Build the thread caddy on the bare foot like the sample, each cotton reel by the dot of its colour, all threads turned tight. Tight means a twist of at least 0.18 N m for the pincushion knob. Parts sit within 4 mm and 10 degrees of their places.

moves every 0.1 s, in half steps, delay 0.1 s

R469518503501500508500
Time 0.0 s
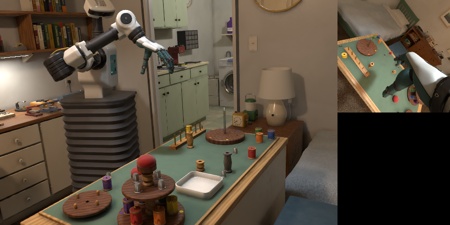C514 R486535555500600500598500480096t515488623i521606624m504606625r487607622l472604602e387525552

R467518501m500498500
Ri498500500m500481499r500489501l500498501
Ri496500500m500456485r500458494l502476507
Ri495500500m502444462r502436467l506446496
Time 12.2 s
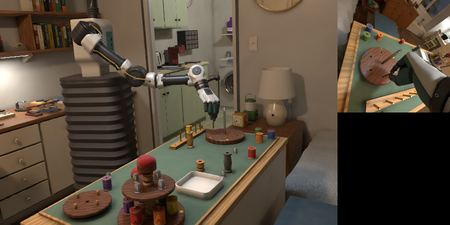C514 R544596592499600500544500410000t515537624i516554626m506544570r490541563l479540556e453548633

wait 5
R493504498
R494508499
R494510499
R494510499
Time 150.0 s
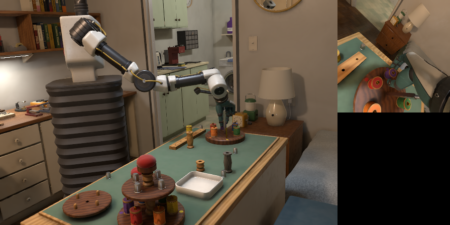C514 R557604599502600500545499589036t515521624i524572625m506572625r490541566l478540559e468549582

R472456504500506500500
R456458507501510502500
R434470516501510502500
R411488523501510502500
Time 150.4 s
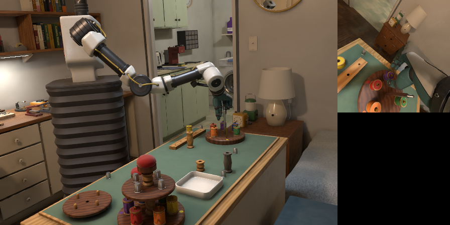C514 R551595601501600500549499587038t515520624i524573625m506573625r490540566l478540559e460557581

R392508529501510502500
R384520530501508502500
R391526527501506502500
R405528523501506502500
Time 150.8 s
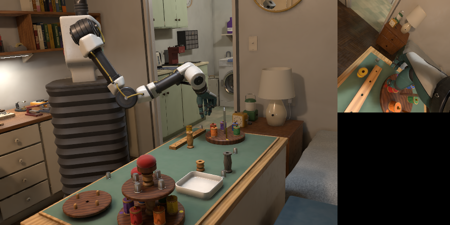C514 R531596607501600500554499584038t515520624i524573625m506573625r490540566l478540559e440569583

R426526519
R449522511
R472516504
hold
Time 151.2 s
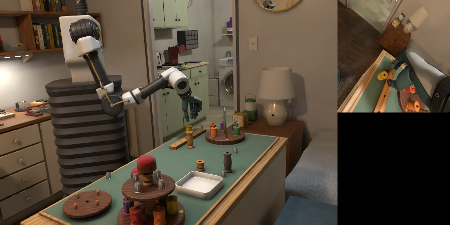C514 R518600610501600500556499583038t515520624i524573625m506573625r490540566l478540559e429573586

R496504499
hold
hold
R499502496500502500500
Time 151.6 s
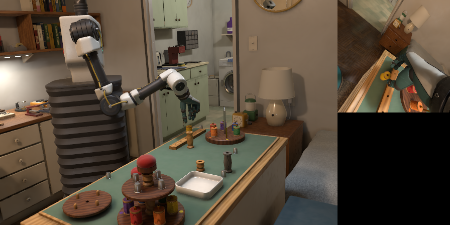C514 R517601610500600500556500583038t515520624i524573625m506573625r490540566l478540559e428573586

hold
hold
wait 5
R497518499
R497534499500498500500
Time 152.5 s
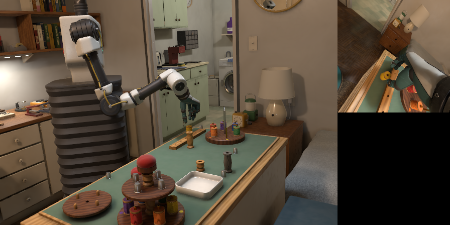C514 R517601610500600500556500583038t515520624i524573625m506573625r490540566l478540559e428573586

R497546497
R499544496t500506500i500495500m500496500
R499538496
R497526499i500495500m500496500
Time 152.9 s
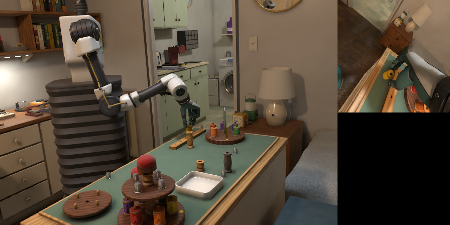C514 R517609610500600500556500583033t515523625i524571626m506572625r490540566l478540559e427574586

R497516499t500505500i500495500m500496500
Rt500504500i500495500m500496500
R499502496t500505500i500494500m500496500
Rt500501500i500499500m500499500
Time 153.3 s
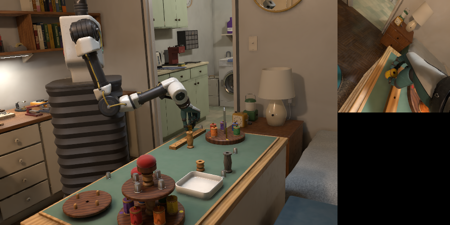C514 R517612611500600500556500583024t515527625i524565626m506567625r490540566l478540559e426574586

Rt501506498i499498499m500499499r500500499
Rt501511497i499496498m500497498r500500497l501500498
Rt501512496i499495498m500495498
Rt501511497i499494498r500500497l501501497
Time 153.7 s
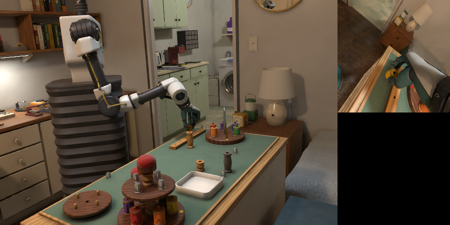C514 R517612610500600500556500583022t515529624i524565625m506567625r490540564l479540558e427574586

R499500498r500500497
R499488496r500500497l501500498
R499472496r500500497l500500498
R504448484
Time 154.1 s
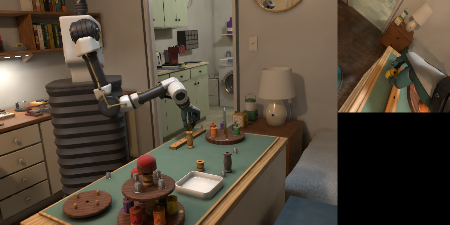C514 R517610610500600500556500583021t515529624i524565625m506567625r490540561l479540555e427574586

R511432469r500501497l500500498
R524430442500498500500
R534440419500496500500r500501498l500501498
R541452402501496502500
